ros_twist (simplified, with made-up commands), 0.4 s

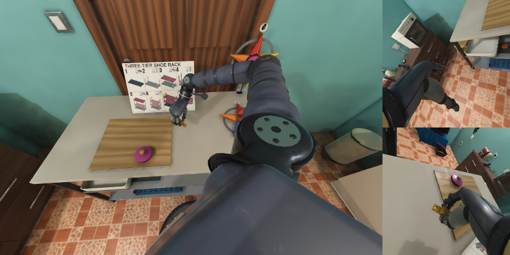R 444 -369 79, 1 0 -100, -2 100 0, 19, tips 15 29 124, 24 63 125, 6 63 125, -10 42 56, -22 42 51. L 333 382 189, 0 0 -100, -100 0 0, 96, tips 15 12 123, 21 -106 124, 4 -106 125, -13 -107 122, -28 -104 102. Base. Head -49 52. Camera 99 -57 625, 40 -46 -79, -76 -65 0

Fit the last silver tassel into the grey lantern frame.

right_twist: {linear: {x: -0.115, y: -0.069, z: 0.002}, angular: {x: 0.01, y: 0.01, z: 0.71}}
right_gripper: {position: 0.005}
right_thumb: {thumb_x: 0.000, thumb_y: 0.000, thumb_z: 0.000}
right_index: {index_x: 0.000, index_y: 0.000, index_z: 0.000}
right_middle: {middle_x: 0.000, middle_y: 0.000, middle_z: 0.000}
right_ring: {ring_x: 0.000, ring_y: 0.000, ring_z: 0.000}
right_little: {little_x: 0.000, little_y: 0.000, little_z: 0.000}
left_twist: {linear: {x: 0.000, y: 0.000, z: 0.000}, angular: {x: 0.00, y: 0.00, z: 0.00}}
left_gripper: {position: 0.096}
left_thumb: {thumb_x: 0.000, thumb_y: 0.000, thumb_z: 0.000}
left_index: {index_x: 0.000, index_y: 0.000, index_z: 0.000}
left_middle: {middle_x: 0.000, middle_y: 0.000, middle_z: 0.000}
left_ring: {ring_x: 0.000, ring_y: 0.000, ring_z: 0.000}
left_little: {little_x: 0.000, little_y: 0.000, little_z: 0.000}
cmd_vel: {linear: {x: 0.000, y: 0.000}, angular: {z: 0.000}}
head: {pan: 0.00, tilt: 0.00}
